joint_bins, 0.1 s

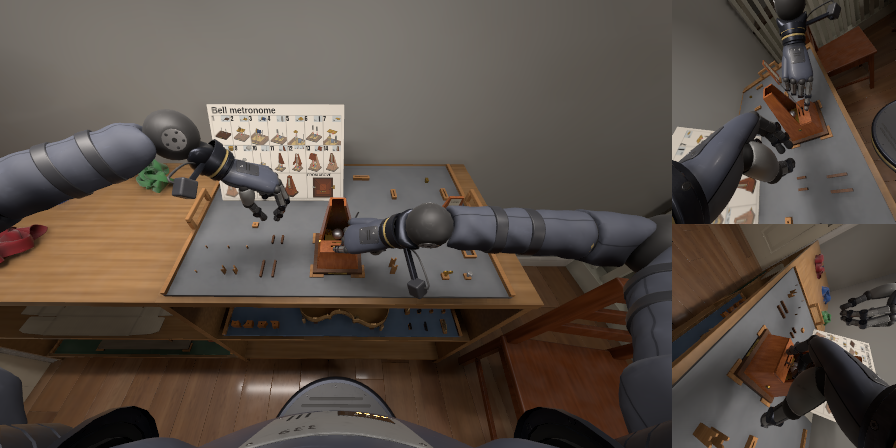R joints 77 47 -93 127 52 -47 -8, 449 -56 932, 47 -4 -88, 1 100 -4, 69, tips 15 -10 123, 16 104 124, 7 44 74, -10 40 66, -21 39 59. L joints 91 57 -88 112 106 -58 -25, 475 147 1027, 0 0 -100, -26 97 0, 13, tips 15 -33 124, 24 -60 125, 6 -61 126, -10 -40 66, -22 -39 60. Torso joints 703. Base. Head 0 50. Camera 127 0 1410, 64 0 -77, 0 -100 0

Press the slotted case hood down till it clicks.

126 128 127 126 128 130 126 184 128 128 128 128 128 128 128 128 128 128 128 128 128 128 128 128 128 128 127 128 128 128 33 128 128 128 128 128 128 128 128 128 128 128 128 128 128 128 128 128 128 128 128 128
